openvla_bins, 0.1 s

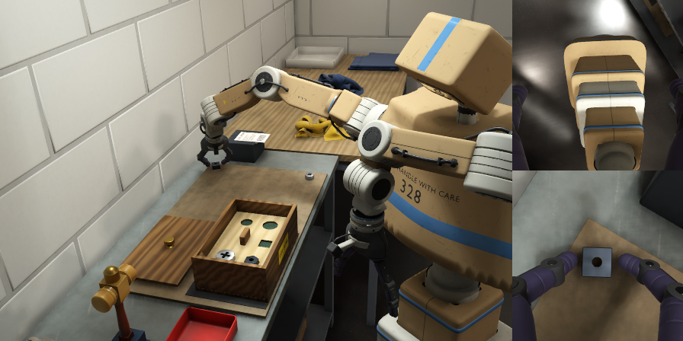R -141 -29 1801, -4 55 84, 98 -13 13, 37, tips 0 -27 146, 0 27 146. L 209 229 998, 6 89 45, -56 -34 75, 126, tips 0 75 146, 0 -74 147. Camera 815, -6 -89 -45

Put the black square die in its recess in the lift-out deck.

128 129 128 128 128 128 19 128 128 128 128 128 128 128 128 128 128 128 128 255 128 128 128 128 128 128
